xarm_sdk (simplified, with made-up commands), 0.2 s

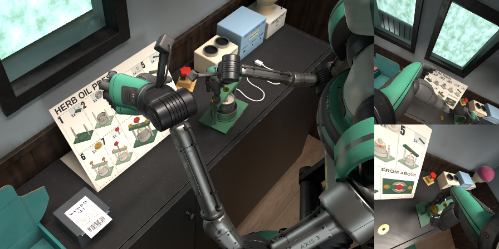R 377 -291 175, 0 1 -100, 37 -93 -1, 43, tips 11 19 124, 24 75 125, 7 77 125, -10 40 60, -22 39 54. L 494 65 545, 1 -84 -55, -100 -5 6, 96, tips 15 12 123, 21 -106 124, 4 -106 125, -13 -107 122, -28 -104 102. Base. Camera 275 698 1150, 12 -65 -75, -98 -19 0
right.set_servo_cartesian([377.0, -291.0, 175.5, -179.6, -0.1, 21.5])
right.set_gripper_position(377)
right.move_thumb(11.4, 18.8, 123.8)
right.move_index(23.8, 75.3, 124.7)
right.move_middle(6.8, 77.3, 124.9)
right.move_ring(-9.6, 39.9, 60.0)
right.move_little(-21.7, 39.4, 54.0)
left.set_servo_cartesian([494.2, 65.2, 544.6, 173.9, -56.5, -82.0])
left.set_gripper_position(850)
left.move_thumb(15.1, 12.0, 123.1)
left.move_index(21.1, -105.6, 124.2)
left.move_middle(4.0, -106.2, 125.3)
left.move_ring(-12.6, -106.9, 121.5)
left.move_little(-28.1, -104.4, 102.2)
base.move(0.0, 0.0, 0.0)

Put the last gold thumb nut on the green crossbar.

right.set_servo_cartesian([393.1, -255.3, 151.8, -179.7, 0.0, 26.3])
right.set_gripper_position(409)
right.move_thumb(14.3, 16.1, 124.7)
right.move_index(23.9, 77.3, 125.7)
right.move_middle(6.9, 78.1, 124.9)
right.move_ring(-9.6, 40.3, 63.2)
right.move_little(-21.4, 39.6, 58.8)
left.set_servo_cartesian([494.6, 65.4, 544.5, 173.8, -56.5, -82.0])
base.move(0.1, 0.0, 0.0)
